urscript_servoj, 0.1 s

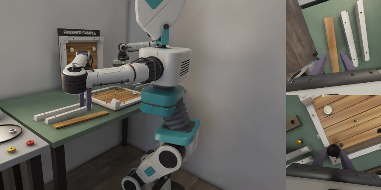R joints 110 50 -109 97 -79 84 86, 484 -275 87, 1 -1 -100, 67 74 0, 51. L joints 83 65 -75 124 -88 98 -51, 370 270 78, 0 -1 -100, 94 -33 0, 57. Torso joints 280. Base. Camera -326 1054 476, 40 -86 -30, -90 -44 6
servoj([1.9116, 0.8763, -1.9069, 1.6897, -1.3764, 1.4745, 1.5070]) # right
rq_move(153) # right
servoj([1.4424, 1.1393, -1.3092, 2.1607, -1.5299, 1.7118, -0.8899]) # left
rq_move(141) # left
set_torso([0.280])
set_base([0.000, 0.000, 0.0000])

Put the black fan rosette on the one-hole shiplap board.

servoj([1.8998, 0.7956, -1.8797, 1.7605, -1.3650, 1.4567, 1.6564]) # right
rq_move(165) # right
servoj([1.3976, 1.1724, -1.3301, 2.1493, -1.5837, 1.6702, -0.9408]) # left
set_base([0.000, 0.000, 0.0003])
